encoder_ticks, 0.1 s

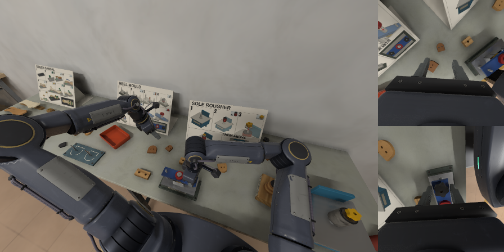R joints -2 77 78 107 105 -94 -156, 304 87 118, 0 1 -100, -99 13 0, 44. L joints 71 26 67 101 148 -57 -43, 456 336 178, 24 -25 -94, -72 -70 0, 58. Torso joints 515. Base. Camera 50 26 711, 67 21 -71, 30 -95 0
2022,2927,2931,3266,3238,984,271,44,2860,2341,2808,3196,3732,1405,1560,58,515,0,0,2048

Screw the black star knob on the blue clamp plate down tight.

2021,2927,2931,3264,3239,983,271,4,2860,2341,2808,3196,3732,1405,1560,58,515,0,0,2048
